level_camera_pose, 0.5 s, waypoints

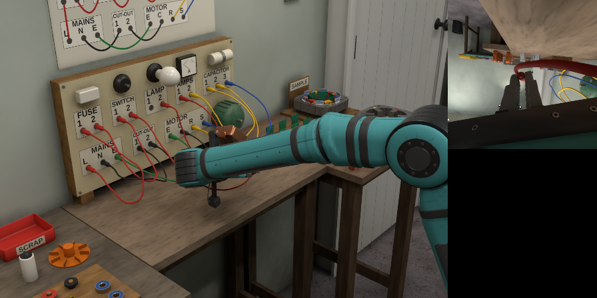R 58 646 1290, 66 36 66, -75 30 59, 10. Base. Camera 723, -1 41 91, 100 3 0
R514661573566536566425530559010 B500500500

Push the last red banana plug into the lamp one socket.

R509645570551501586436567537000
